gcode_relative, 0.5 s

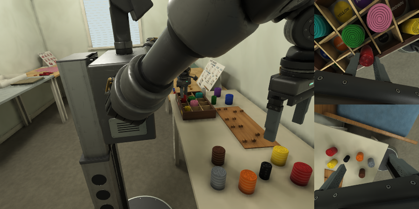R 420 -360 343, 0 0 -100, -90 -43 0, 110. L 384 484 104, -1 0 -100, -75 -66 1, 35. Base. Camera 110 -680 571, 6 91 -41, 99 -10 -7

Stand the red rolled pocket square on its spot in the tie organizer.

T2 G91 G1 X0.9 Y0.2 Z-23.7 A0.0 B0.2 C0.0 S49.8
